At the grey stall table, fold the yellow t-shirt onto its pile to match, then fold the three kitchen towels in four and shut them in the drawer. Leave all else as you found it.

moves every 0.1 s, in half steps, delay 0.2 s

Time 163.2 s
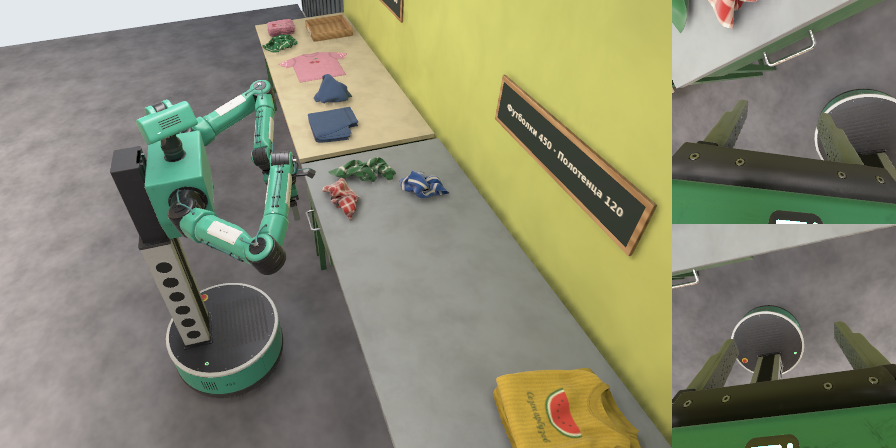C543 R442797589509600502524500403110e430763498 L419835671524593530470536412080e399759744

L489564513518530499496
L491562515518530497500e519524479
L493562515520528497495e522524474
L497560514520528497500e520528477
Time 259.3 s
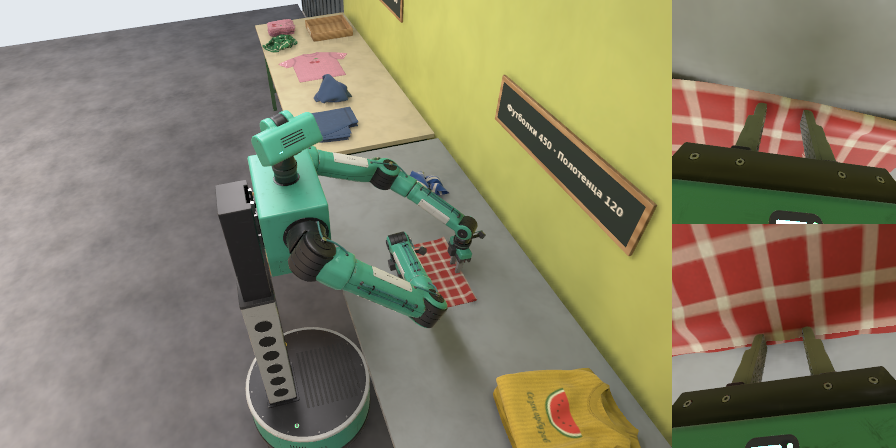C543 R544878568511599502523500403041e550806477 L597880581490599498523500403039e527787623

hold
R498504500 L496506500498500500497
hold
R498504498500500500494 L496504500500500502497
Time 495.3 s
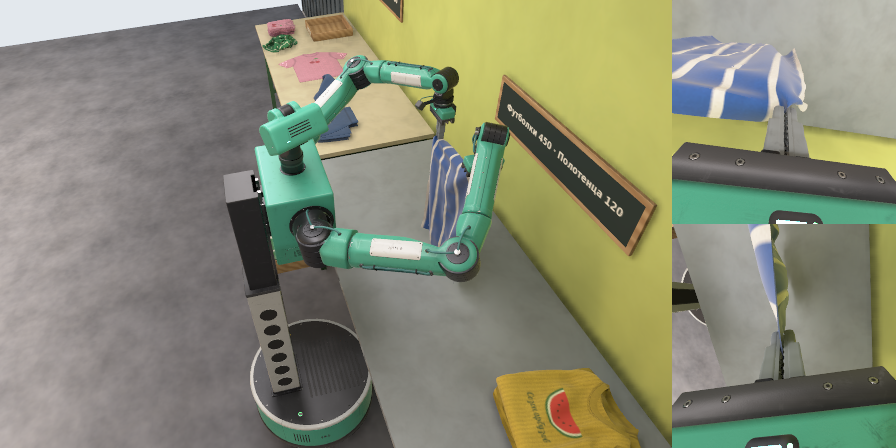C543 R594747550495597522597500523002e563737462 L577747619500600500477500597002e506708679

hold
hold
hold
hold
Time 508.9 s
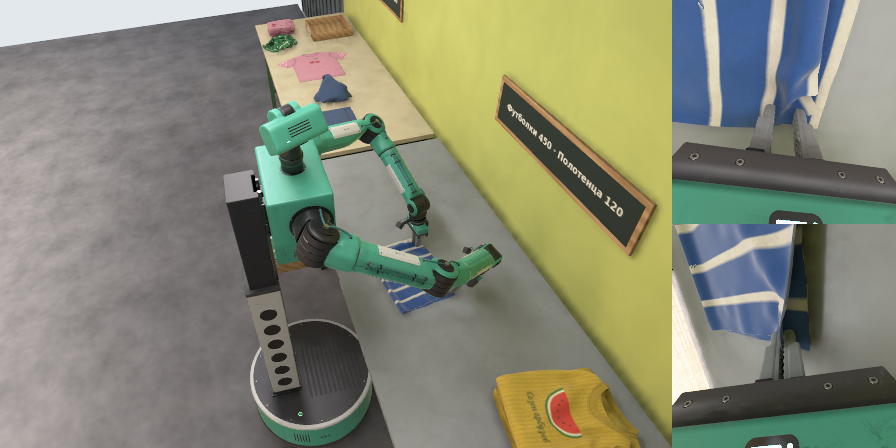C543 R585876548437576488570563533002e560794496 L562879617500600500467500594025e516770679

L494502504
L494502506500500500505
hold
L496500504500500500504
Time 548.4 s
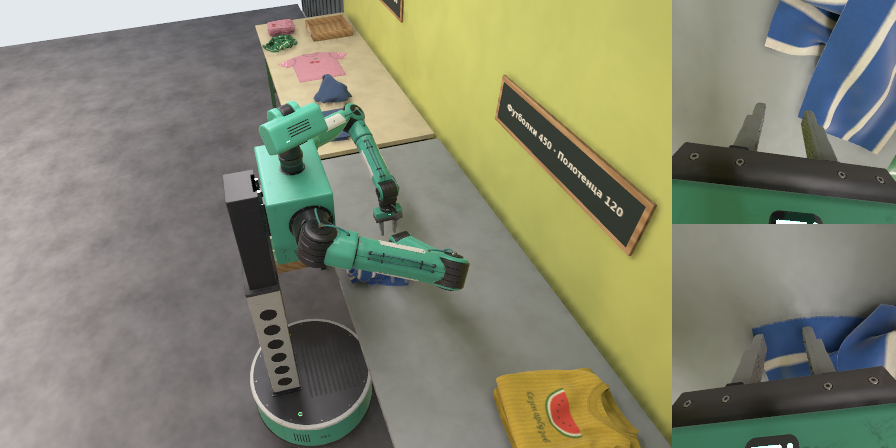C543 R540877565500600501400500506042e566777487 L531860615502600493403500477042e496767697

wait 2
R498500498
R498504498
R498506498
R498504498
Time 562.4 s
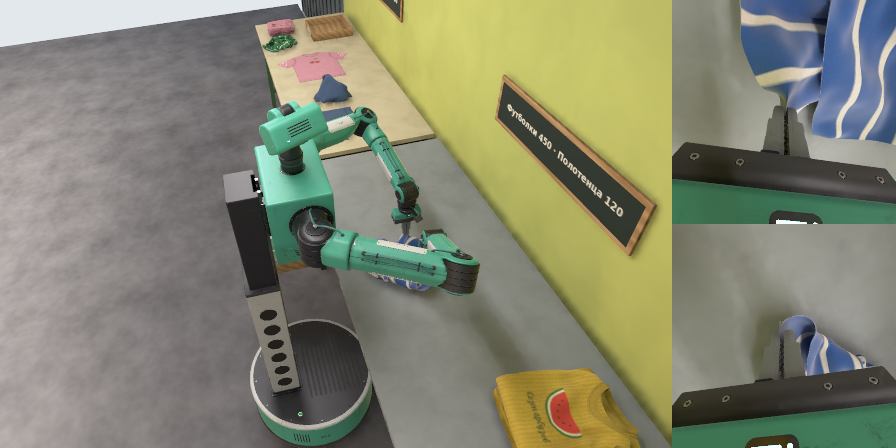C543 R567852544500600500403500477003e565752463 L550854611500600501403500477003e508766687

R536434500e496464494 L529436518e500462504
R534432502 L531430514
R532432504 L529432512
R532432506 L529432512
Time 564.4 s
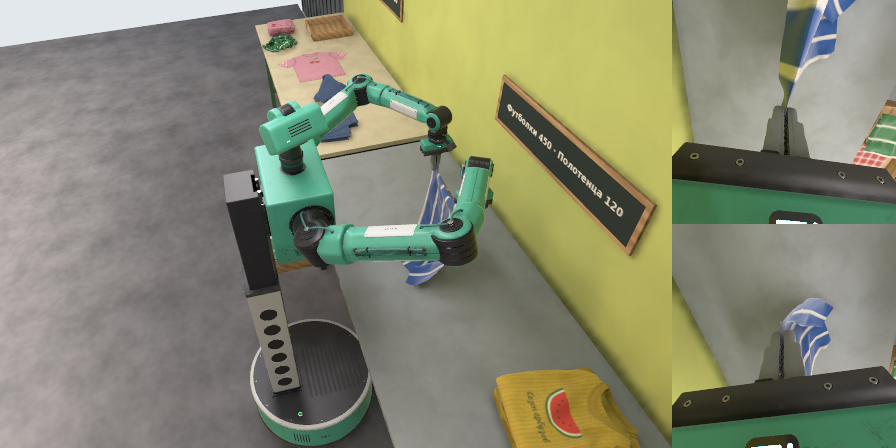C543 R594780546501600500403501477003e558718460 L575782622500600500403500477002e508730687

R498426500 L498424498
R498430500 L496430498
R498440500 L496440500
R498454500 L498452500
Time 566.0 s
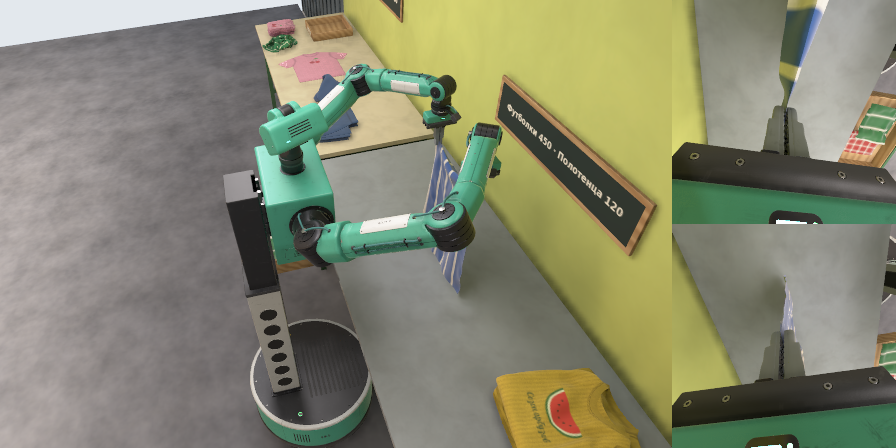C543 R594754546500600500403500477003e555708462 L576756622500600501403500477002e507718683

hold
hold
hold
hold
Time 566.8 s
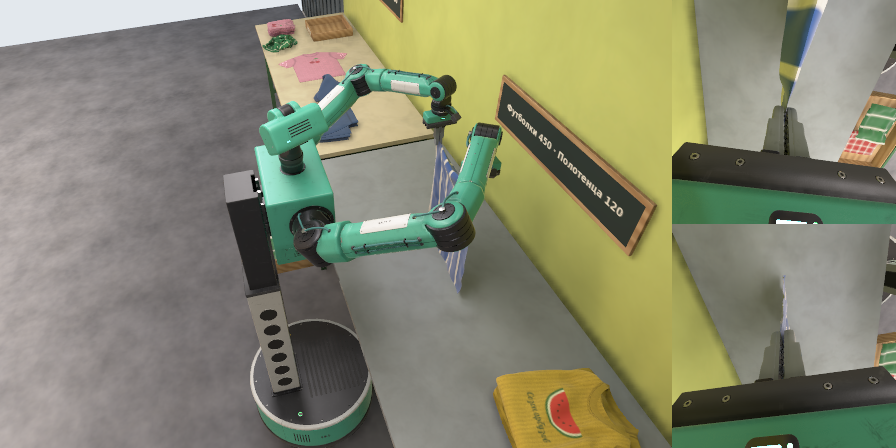C543 R594754546500600500403500477003e555708462 L576756622500600501403500477002e507719683

hold
hold
hold
hold
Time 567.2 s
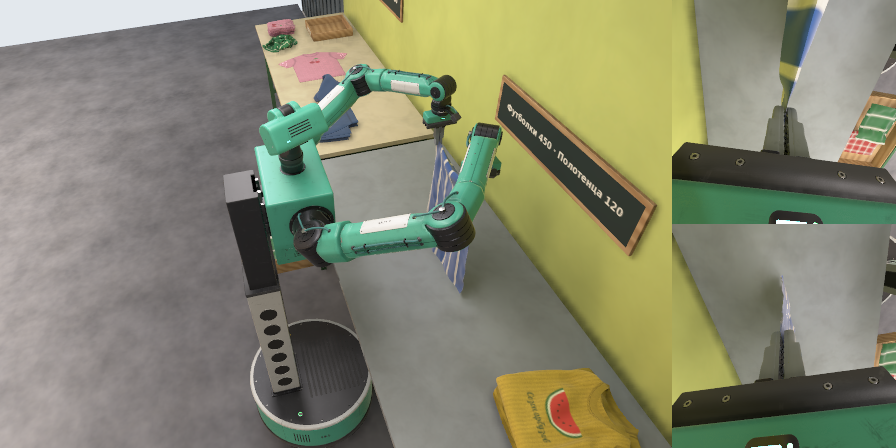C543 R594754546500600500403500477003e555708462 L576756622500600501403500477002e507719683

hold
hold
hold
hold
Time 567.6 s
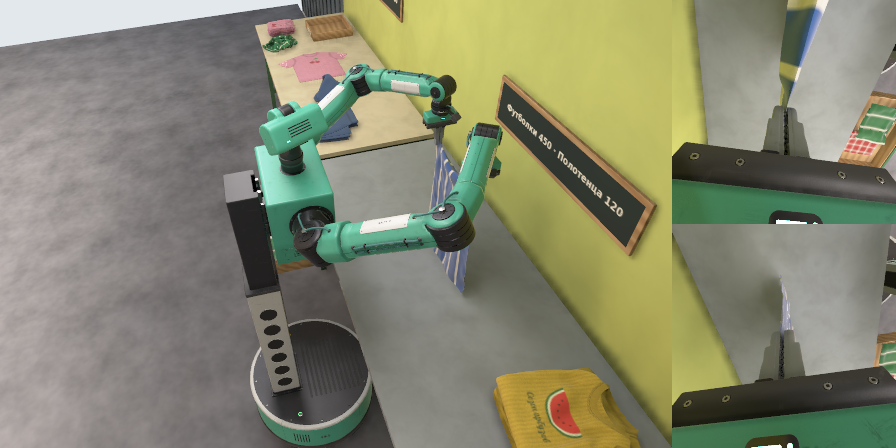C543 R594754546500600500403500477003e555708462 L576756622500600501403500477002e507719683

hold
hold
hold
hold
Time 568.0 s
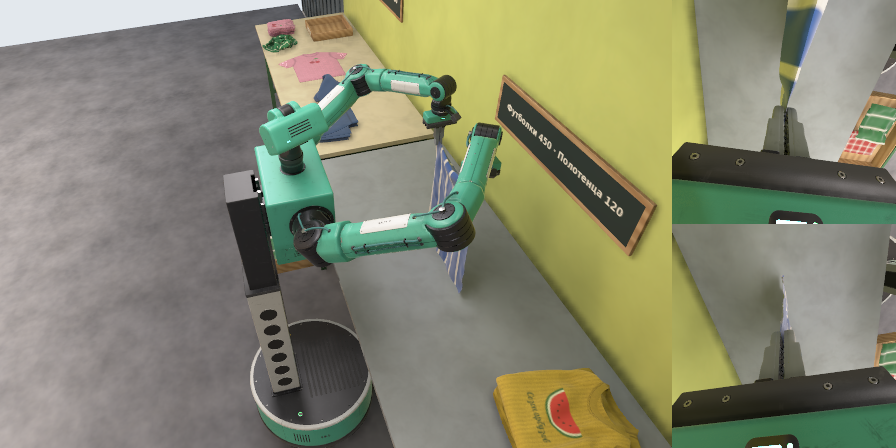C543 R594754546500600500403500477003e555708462 L576756622500600501403500477002e507718683

hold
hold
hold
hold
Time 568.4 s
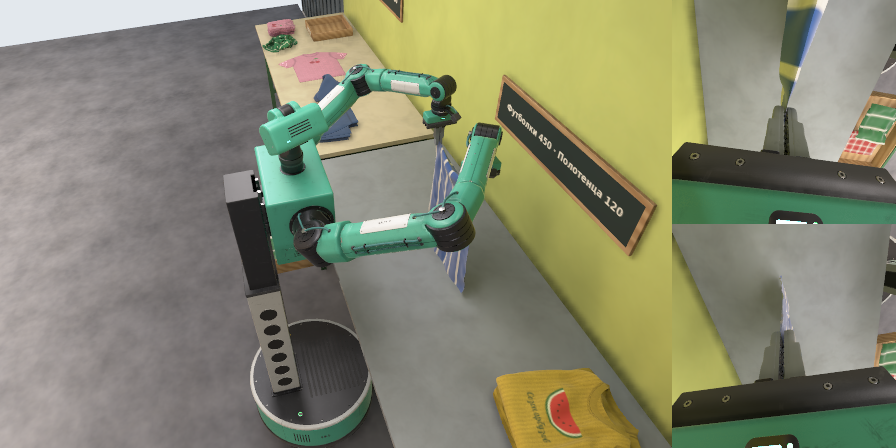C543 R594754546500600500403500477003e555708462 L576756622500600501403500477002e507718683

hold
hold
hold
hold
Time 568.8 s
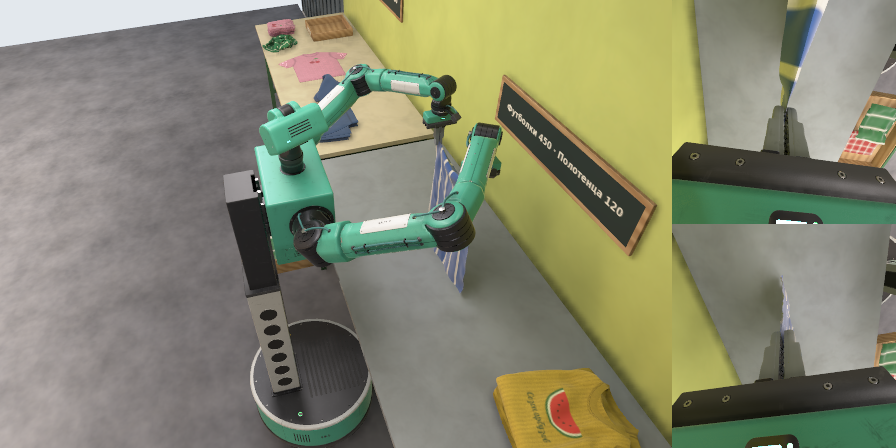C543 R594754546500600500403500477003e555708462 L576756622500600501403500477002e507718683

hold
hold
hold
hold
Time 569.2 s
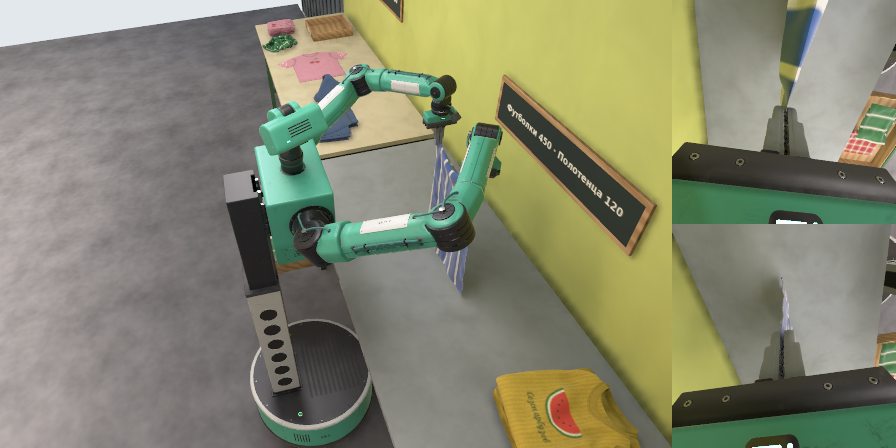C543 R594754546500600500403500477003e555708462 L576756622500600501403500477002e507718683

hold
R494512498 L494508498
R492526499500498498500 L492522499498500500500
R490538497e504512494 L490534497e500514506
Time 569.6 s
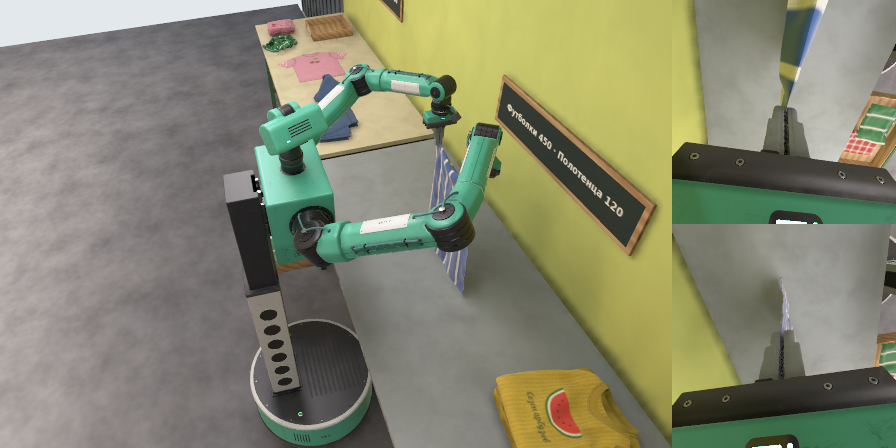C543 R594754546500600500403500477003e555708462 L576756622500600501403500477002e507718683

R486540497e504512494 L486540497e499514508
R478542496e503516490 L478542496e497518510
R469542492e501518486 L469544492e495520512
R461540491e499516482 L461540489
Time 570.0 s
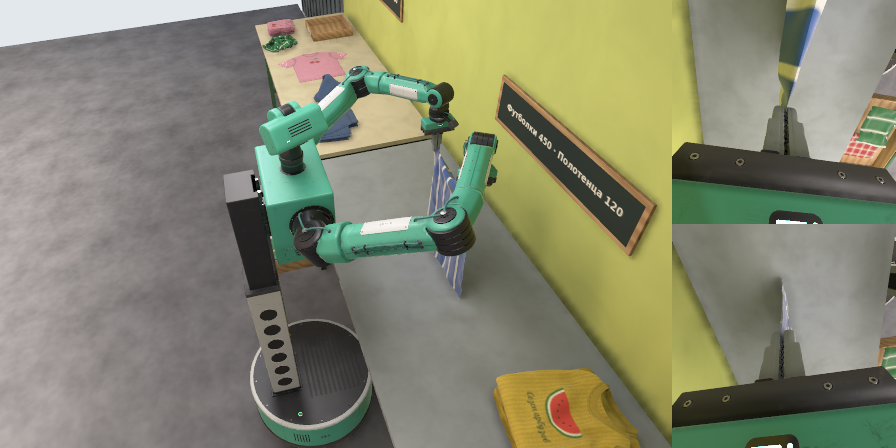C543 R592762546501600500403500476003e555710461 L574763622500600500403500477002e507721685

R455538487e499514480 L455538489
R455536489 L455536489
R455536489500500502500 L455536489500498502500
R455536489 L455536489498500504500
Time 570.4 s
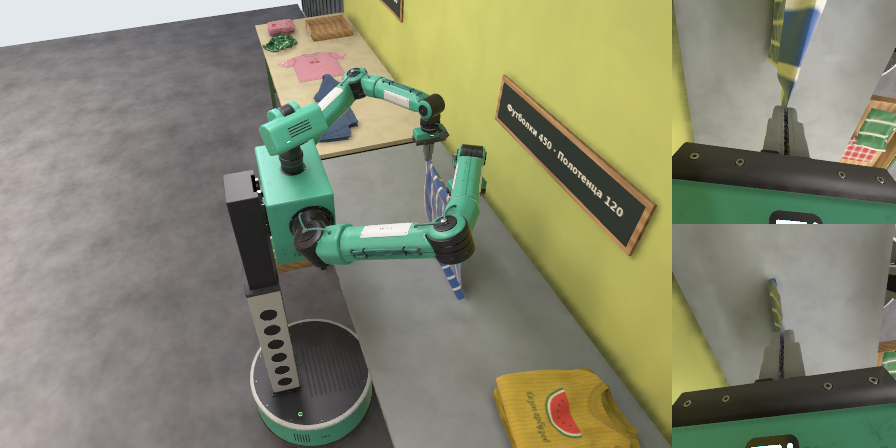C543 R585771544501600500403501476003e554713456 L567772620500600500403500477002e504724689

R455536487500500504500 L455534489498500504500
R455534489500500504500 L455534489498500504500
R453534489498500504500 L453534487
R453532487498500504500 L453534487498500504500
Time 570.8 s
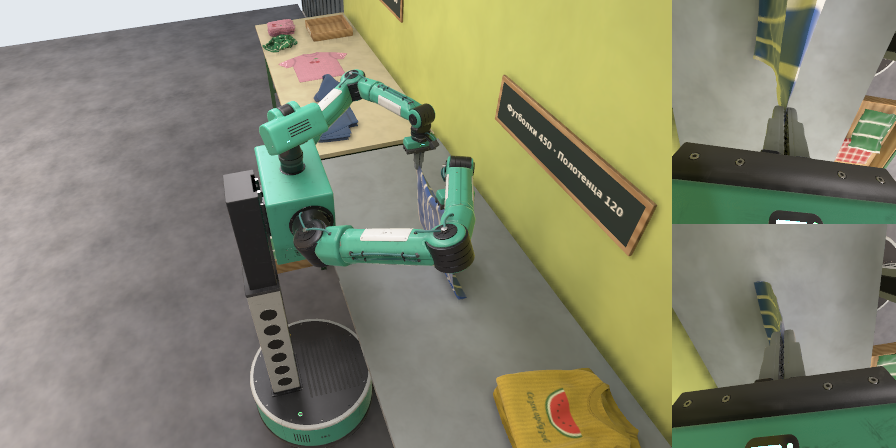C543 R576779542499600500403499476003e554716452 L558780618498600499403498476002e502728692

R453534487498500504500e499510492 L453534489
R455534489498500504500e500508494 L455534489498500506500
R455534489498500504500e502512494 L457534487
R455536489500500506500e502516494 L457534487498500506500
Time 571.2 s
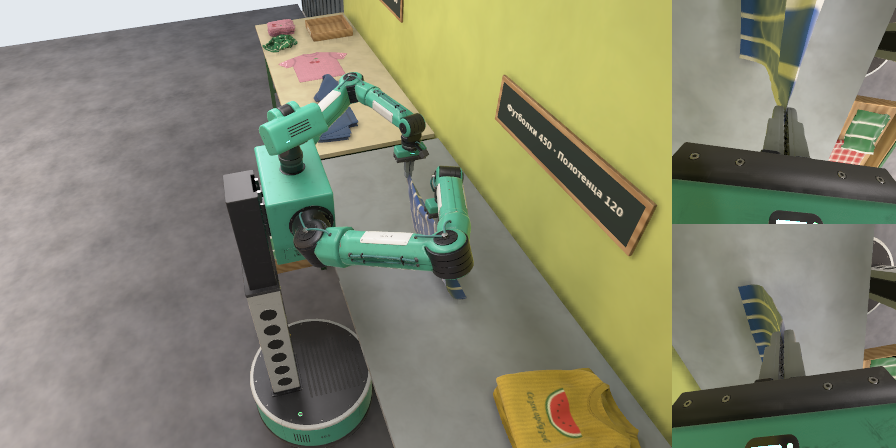C543 R567786540496600499403496476003e553718449 L548787616496600499403496476002e500731694

R455534489500500506500 L455536489498500506500
R455534489498500506500 L455536489498500506500e496516506
R455536489498500506500 L455536489498500506500e496512506
R455536489498500506500 L455536489498500506500
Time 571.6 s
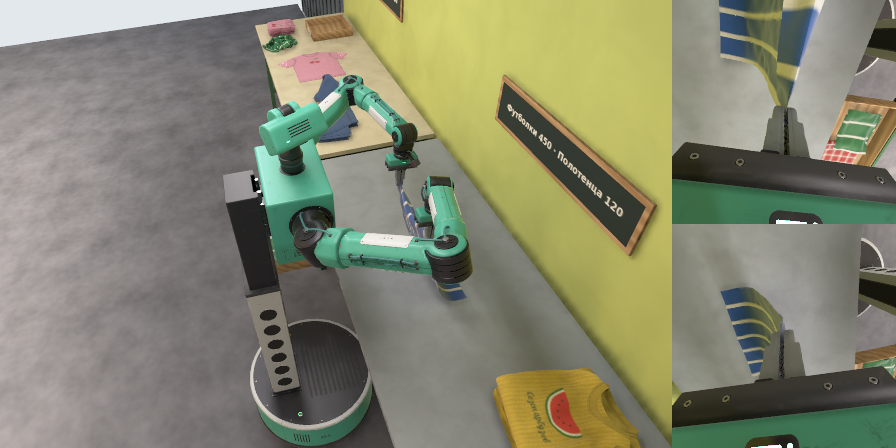C543 R558794537493600499403493477003e553721448 L540795613492600498403492476003e499735696

R457536489498500506500 L455536489498500506500
R457536489 L457536489
R457538489498500504500 L459536489498500504500
R457538489498500506500 L457538489498500506500
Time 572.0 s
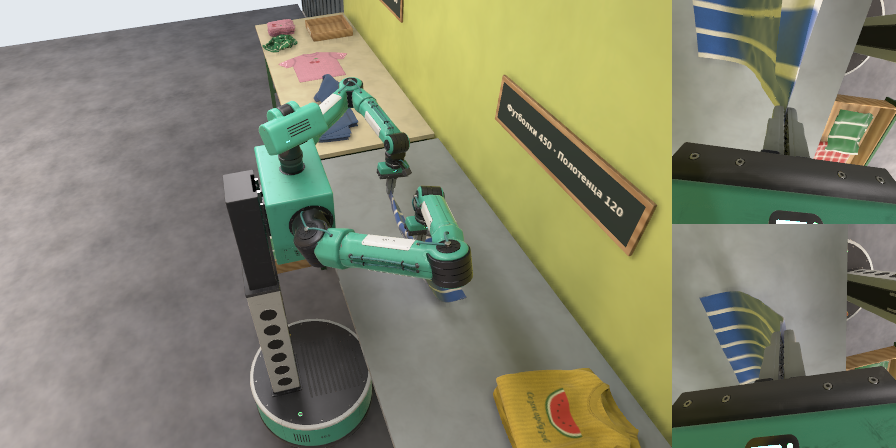C543 R549802535488599497403488477003e554724447 L531802611488599497404487476003e498738697

R457538491 L457538489498500506500
R459538489498500504500 L459540489498500506500
R459540489498500506500 L459540489
R459540491e506520506 L459540491498500504500e504520500
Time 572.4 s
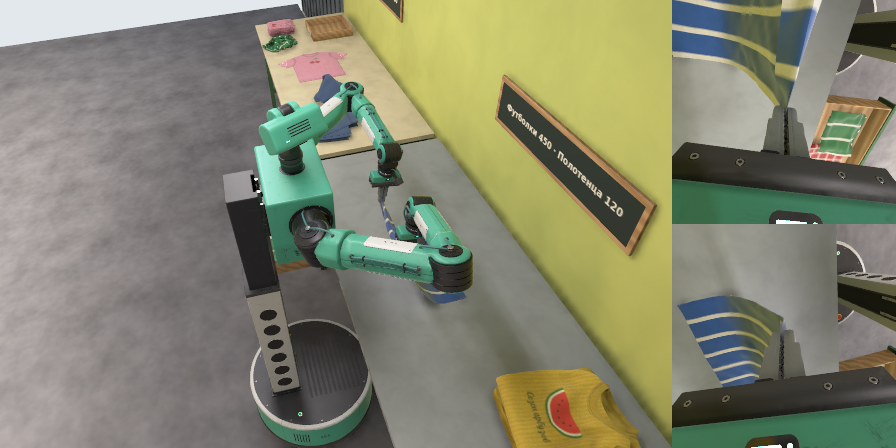C543 R541810533486599496404485477003e555729447 L523811609484599496404484477003e498743697

R461540491500498504500e507520508 L461540491498500504500
R463536490500500504500 L465536490498500504500
R469532492498500504500 L469532492500500504500
R476526494 L476526494
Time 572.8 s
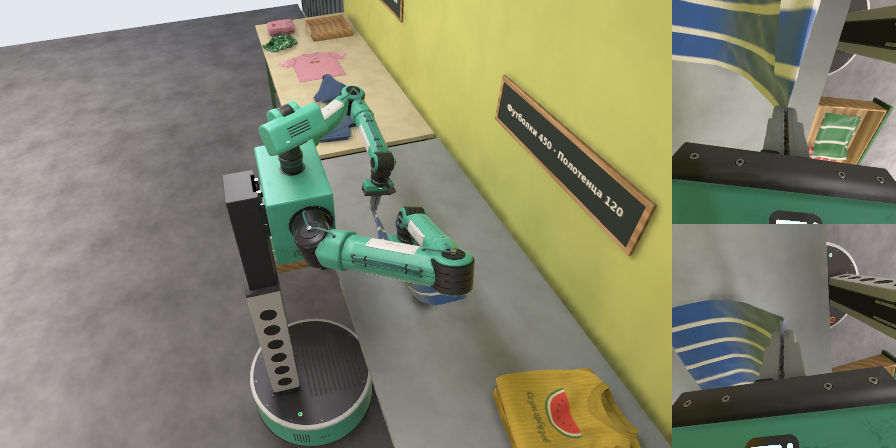C543 R533819532482598496405482476003e556733448 L515819607481598495405481477003e498747697

R482518495 L482518495500500502500
R488508497 L488508497
R494502498500500502500 L494502498
hold
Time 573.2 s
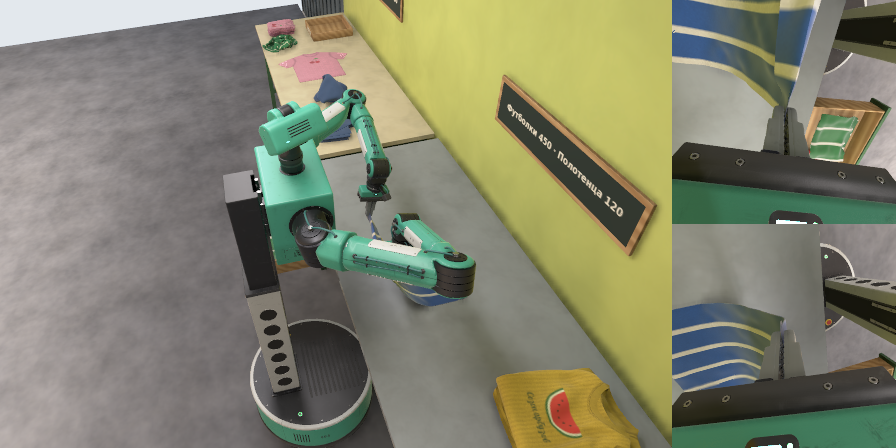C543 R529824531481598495405480477003e558737449 L510824606480598495405479477003e499751697

hold
hold
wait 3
R506510502 L508512501498500502500
R516522503498500502500 L518524505
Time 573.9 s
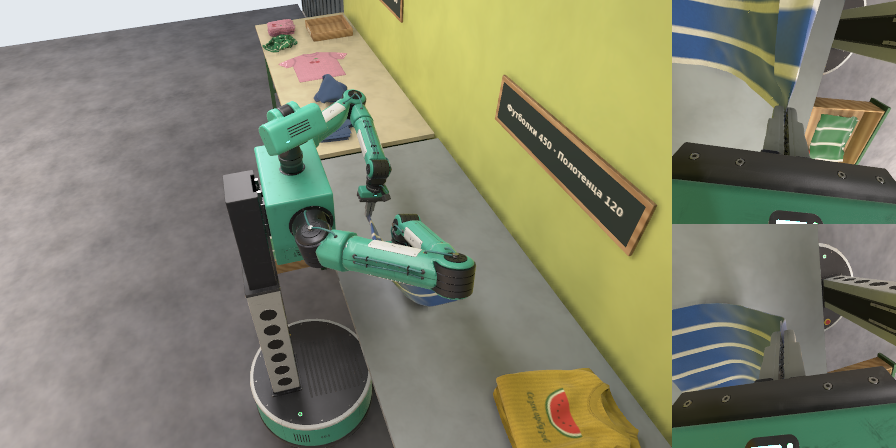C543 R529824530480598495405479477003e558737448 L510825606480598495405479477003e499752697

R524532506498500504500 L527534508498500504500
R533536508498500504500 L533538510498500504500
R539540509500500504500 L539540509
R543540511e509520517 L543540509500500502500
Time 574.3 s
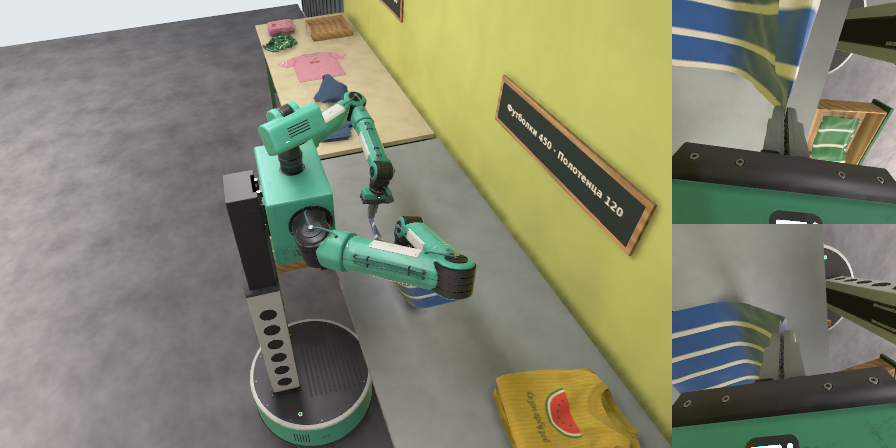C543 R532828531478597494405478477003e559740450 L514829607478597494405477477003e499754697

R547536511500500502500e509518521 L547538511500500502500
R551534513e509516521 L551534513500498502500e515512487
R555534512500500502500e509520521 L551532515e515510487
R555532514 L551532513e517510485
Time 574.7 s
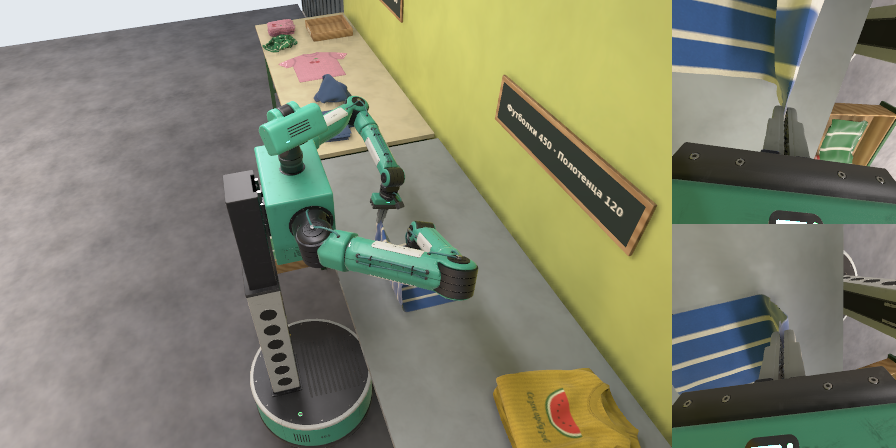C543 R541837533476597494406475477003e560744453 L523838609475597494406475477003e501758695

R553534512 L549536513
R553534512500498498500 L551534513
R551536513502498496500 L551534513502498498500
R551534513 L551534513502498496500
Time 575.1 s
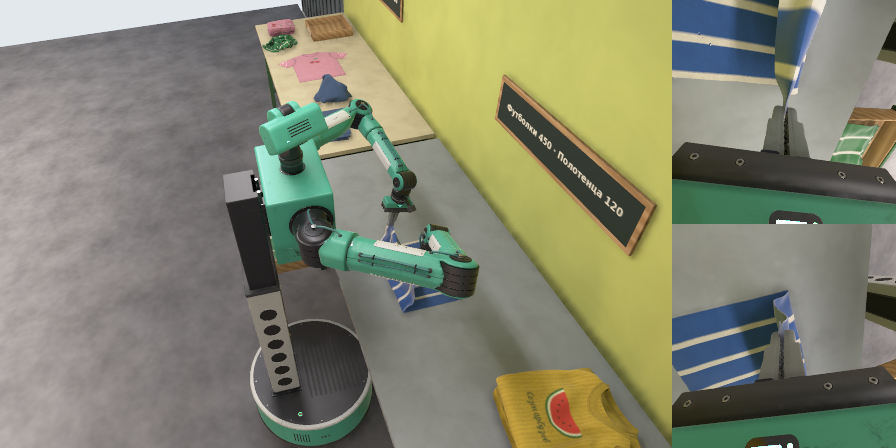C543 R553844536475597494406474477003e562748457 L534845612475597493406474477002e505761692

R551536511502500494500 L549534511502500494500
R553536512501500492500 L547536511501500492500
R551538513501498492500 L549536511501500492500
R549538513503498492500 L547538513501498492500e519516479
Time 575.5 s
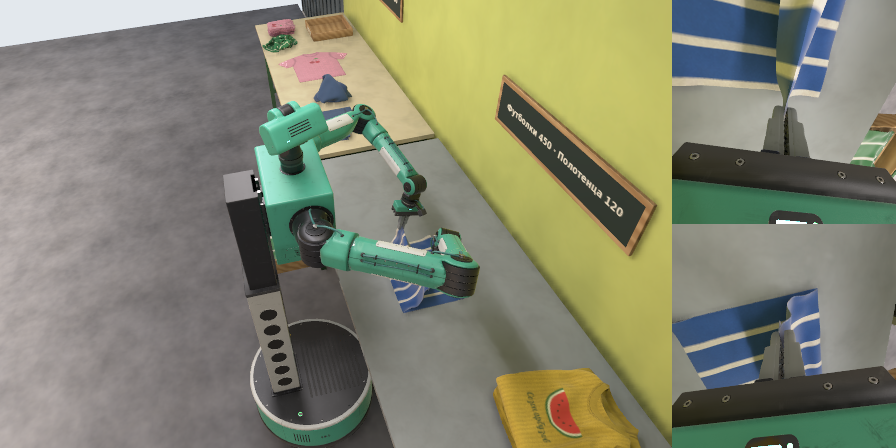C543 R564851539477597495406476476003e564753461 L545853614476597494406476476002e508765688

R547540511503500492500 L545540513503498492500
R547540511503500490500e506520528 L545540511503498490500
R541538509503500490500 L539538509503500490500
R535532508501498490500 L533534508501500490500
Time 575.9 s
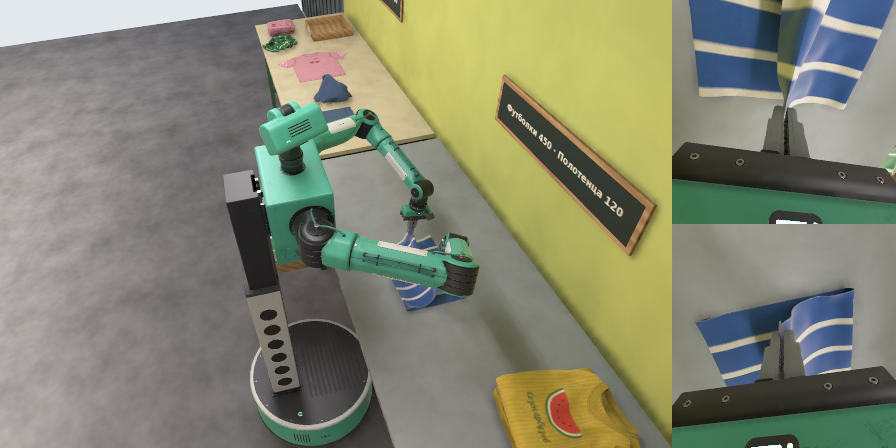C543 R575860541482598496405482475003e565758466 L555861616482598495405481475002e511768685

R526526506501498492500 L524526506501500492500
R518520505501500492500 L518518505501500492500
R508510501 L510508501
hold
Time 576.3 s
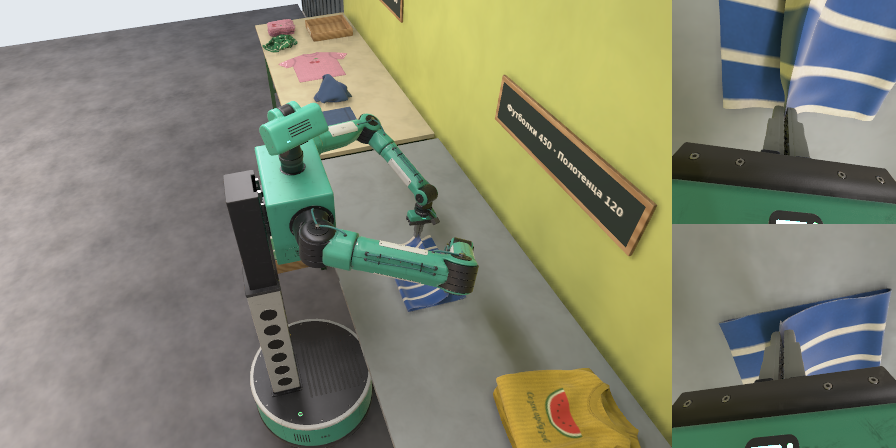C543 R583867543488599497404488474003e566761470 L563869618488599496404487474002e512772682

hold
hold
hold
hold
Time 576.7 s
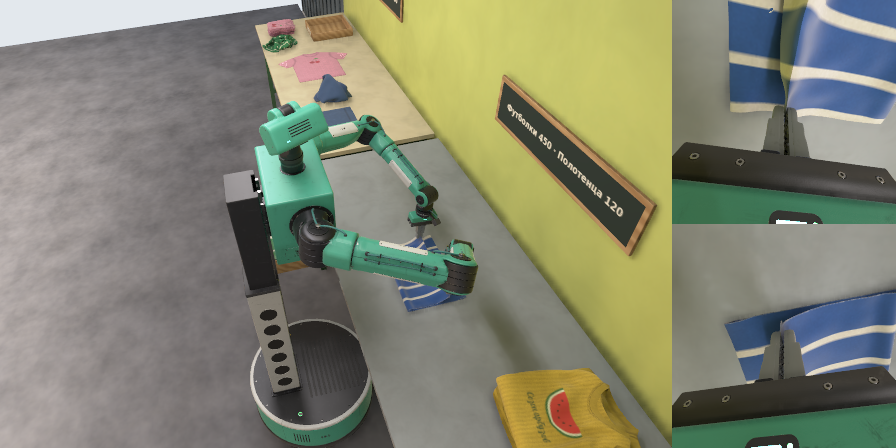C543 R584869543490599498404490475003e566762471 L564870618490599497404489474002e513773681

hold
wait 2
L498500500502498498500
R500500500501498492500 L500500502503498492500
R502500500505498484500 L500500502505500484500
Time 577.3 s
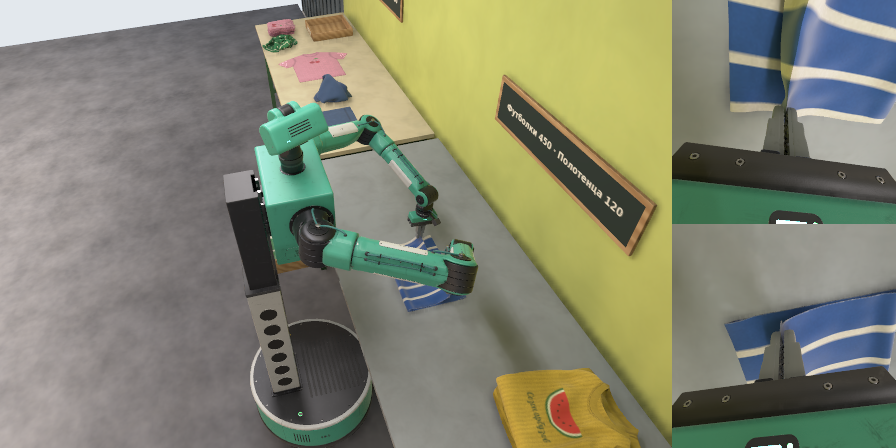C543 R584869543490599498404490475003e566762471 L564870618490599497404489474002e513773681

R504500500506500476500 L502500504506500478500
R504500500508500471500 L502500504508500471500
R504502500508500469500 L504500502508500467500e491496511
R504504500508500467500 L504502500508500465500
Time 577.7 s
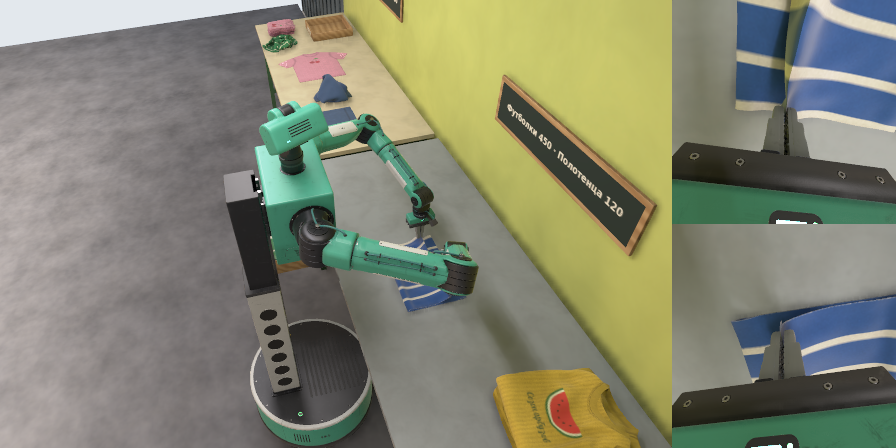C543 R585869543503600500403503474003e566761469 L565870619502600501404502474002e512772683

R504504500508500463500 L504504502510500465500
R502504500510500463500 L502504502510500463500
R500504502510500469500 L500504500508500469500
R500506502506500476500 L500506500504500476500
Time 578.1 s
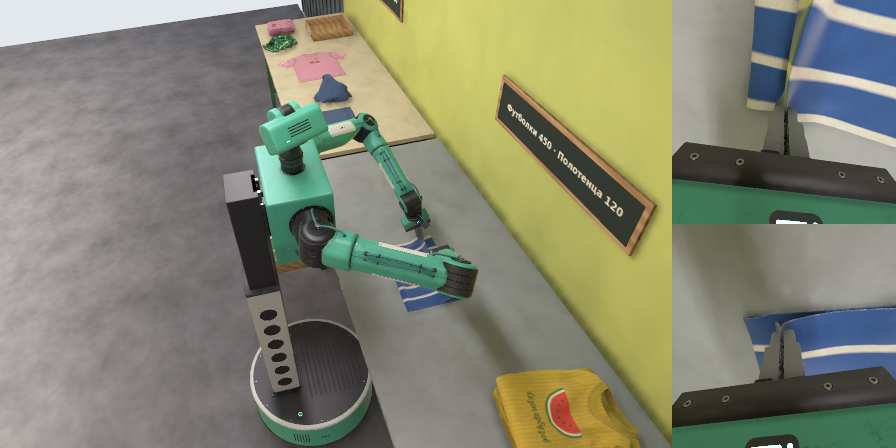C543 R587870543526596506407527475003e565761466 L566871619526596507407527475002e509772685

R500508500 L500508500503500486500
R498510498 L496510500
R496510498 L496510500
R494510498 L494510500
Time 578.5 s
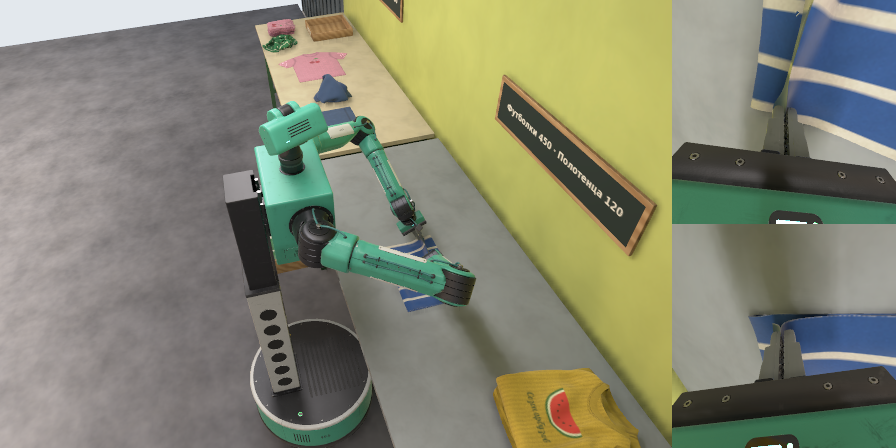C543 R587872543539592509412540476003e564765464 L566873619540591510412541476002e506777686

R496508498 L494508498
R496506498 L494506498
hold
hold
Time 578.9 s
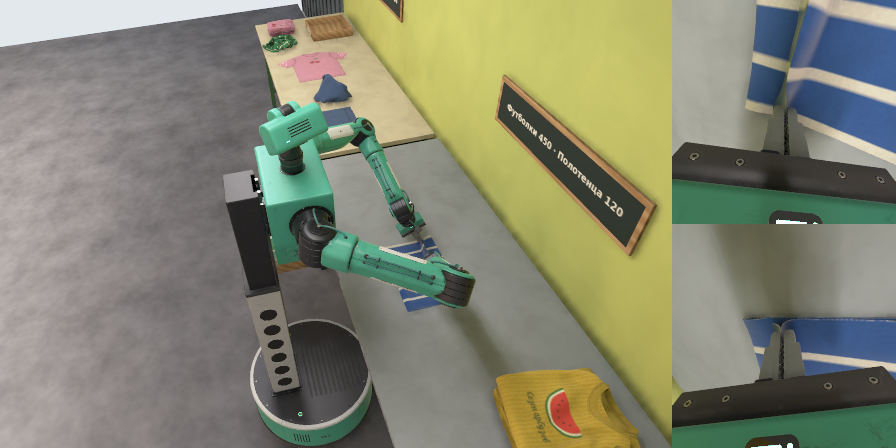C543 R586874543539592509412540476003e563767464 L565875619540591510412541476002e506778686

hold
hold
R498500498498498506500 L500500500499500508500
R496504498497498516500 L500502500495502518500e517482491
R496506498494500526500e505494512 L500504500494502528500
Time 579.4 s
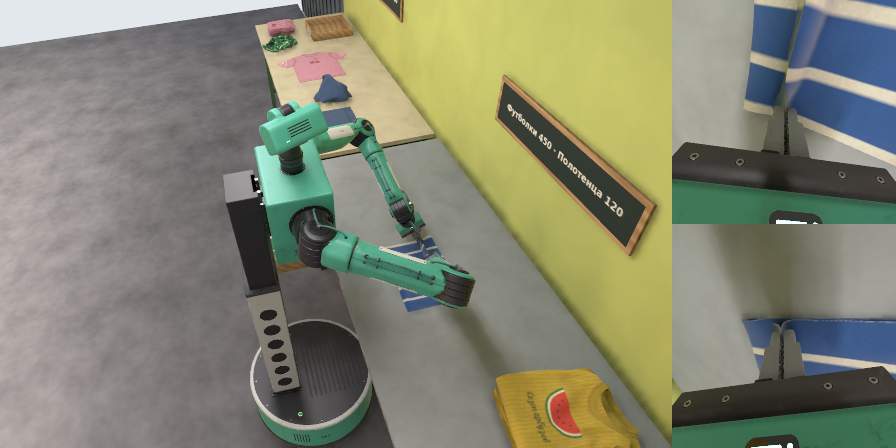C543 R586874543539592509411540476003e563768464 L565876619539591510412541476002e506778686

R496508498490500535500e505500518 L498506500492500535500
R496508498491500539500e505502522 L496506498491500539500
R496504500490500537500 L496506498491500539500
R496502500494500528500 L496504500492500531500
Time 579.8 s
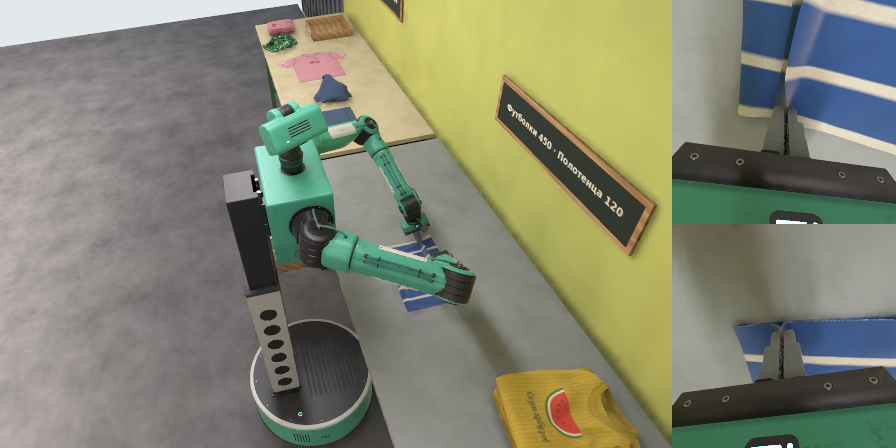C543 R586876543519598505406520474003e564766466 L565877620519598505405520475002e510775684

R496500500495500520500 L496500498493500520500
L496498498
R496496500498500504500
hold
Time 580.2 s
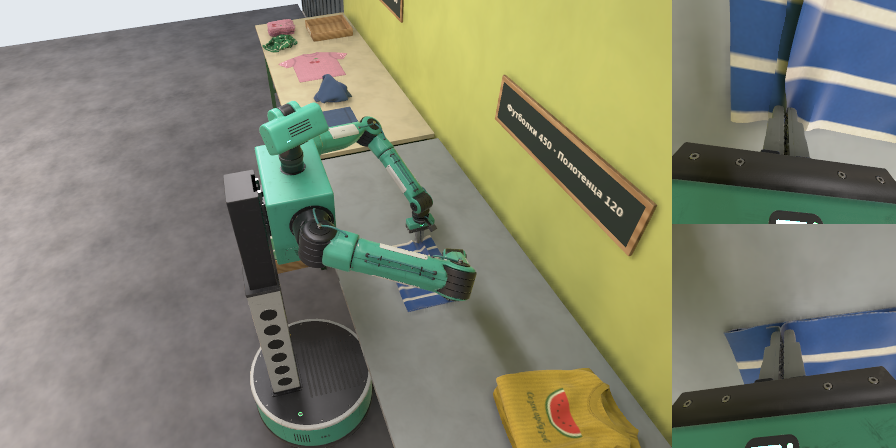C543 R586877543501600501404501474003e565767470 L565878619500600500403500474002e513774680

R498498500
hold
R500500498 L498500500
R498500498 L498502500
R498502500
R498502500 L498502500
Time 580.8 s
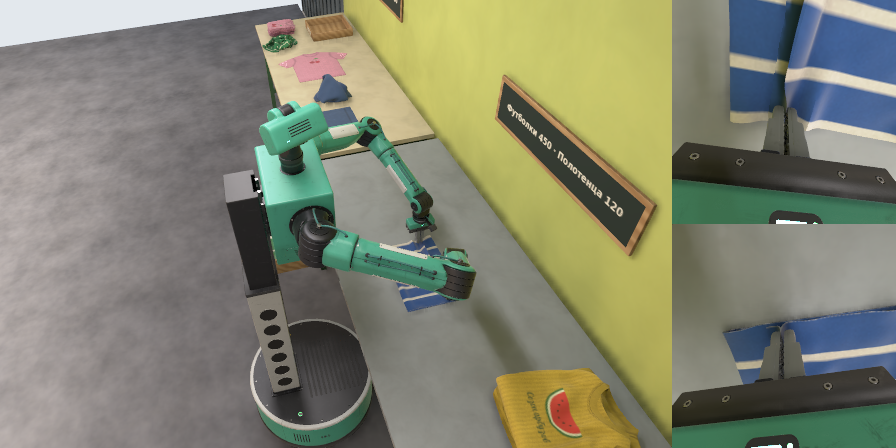C543 R585877543500600500404500474003e565767470 L565878619500600500403500474002e513774680

R498502500
R498502500500500500510 L498502500500500500510
R500500500 L500500500
R502498500500500500512 L502500500500500500504
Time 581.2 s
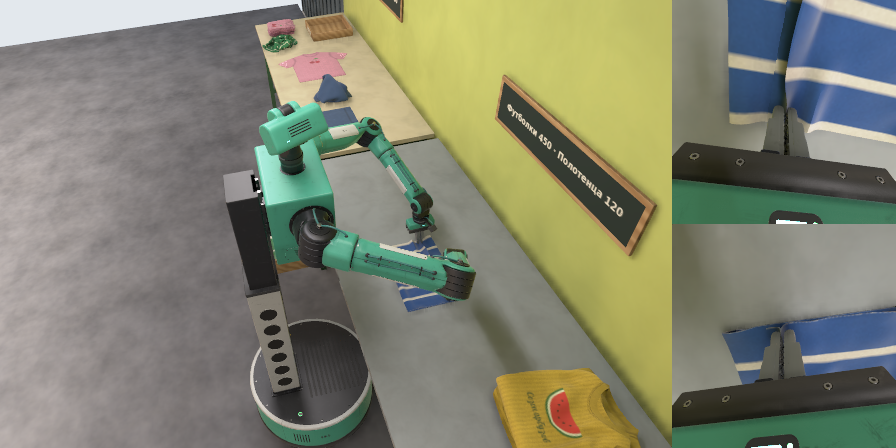C543 R585878543500600500404500474003e565767470 L565879619500600500403500474002e513775680

R504496500 L504494500
R504494502500500500503 L504492502500500500503
R504496502 L504494502
R504498502500500498504 L504498502500500500504
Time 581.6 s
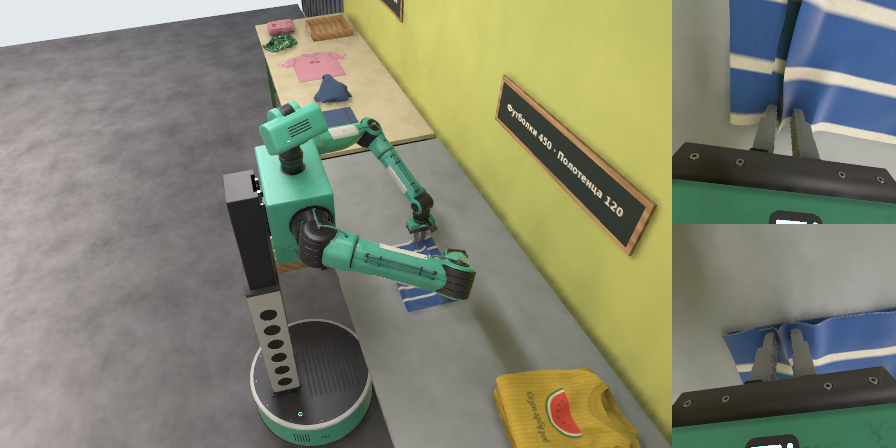C543 R586878543500600500404500474017e565768471 L566879619500600500403500474017e513775680

R502500502 L504502500
R502502502500500500504 L502502500500500500504
R502502502 L502502502
R504502500500500500504 L504500502500500500504
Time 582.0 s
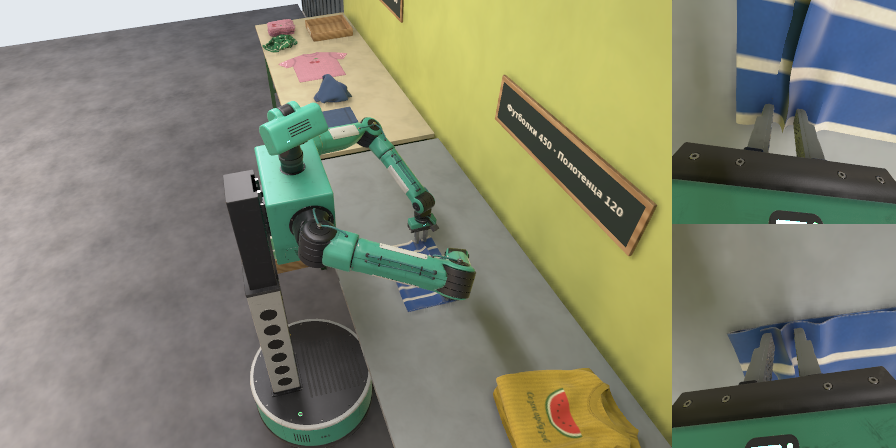C543 R587878543501600500404501474024e565768471 L567878620500600500403500474024e513775679

R504502500 L504502502
R504502500500500500504 L504502500500500500503
R504502502 L504502500
R504502502500500500504 L504502500500500500504
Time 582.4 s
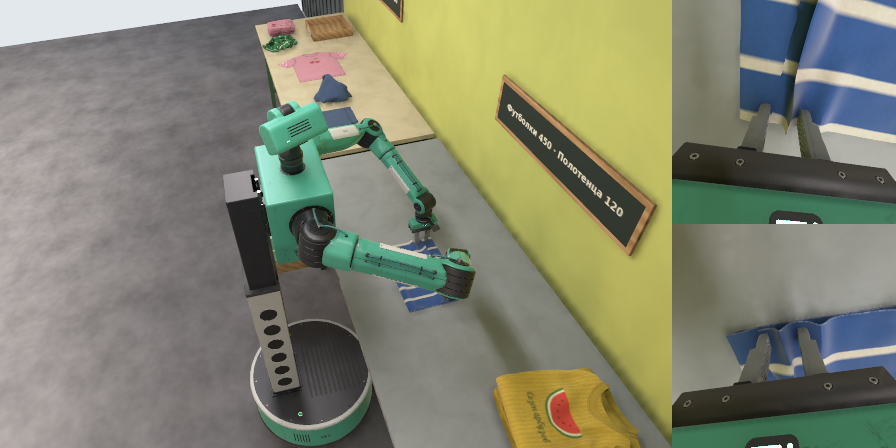C543 R588878544501600500404501474032e565768472 L568879620500600500403500474032e514775679

L504502502
R502500500500500500504 L504502502500500500504
R504502500 L504502502
R504502500 L502502502
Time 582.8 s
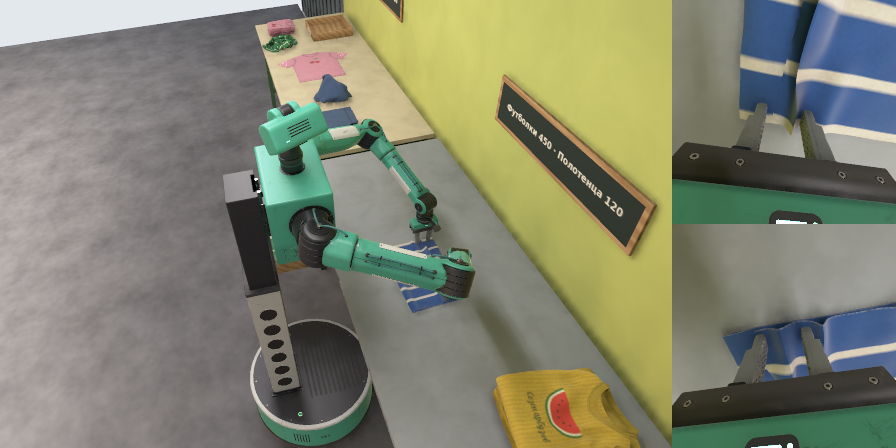C543 R589878544501600500404501474039e565768472 L569880620499600500403499474039e514776678

R502502500
hold
hold
hold
